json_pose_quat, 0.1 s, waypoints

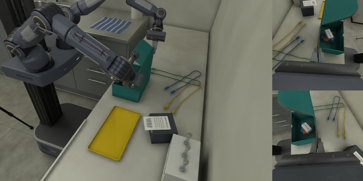R 647 -158 178, 10 67 -74, 99 -13 2, 2. L 649 162 178, 8 -67 -74, -99 -11 -2, 2. Base. Camera 838 -819 720, -21 73 -66, 95 32 6
{"right": {"position": [0.647, -0.158, 0.178], "rotation": [0.232, -0.700, -0.616, -0.276], "gripper": 0.002}, "left": {"position": [0.649, 0.162, 0.178], "rotation": [0.234, 0.693, -0.626, 0.272], "gripper": 0.002}, "base": [0.000, 0.000, 0.000]}

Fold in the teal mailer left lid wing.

{"right": {"position": [0.629, -0.153, 0.176], "rotation": [0.185, -0.783, -0.504, -0.314], "gripper": 0.004}, "left": {"position": [0.631, 0.157, 0.177], "rotation": [0.189, 0.777, -0.512, 0.313], "gripper": 0.004}}
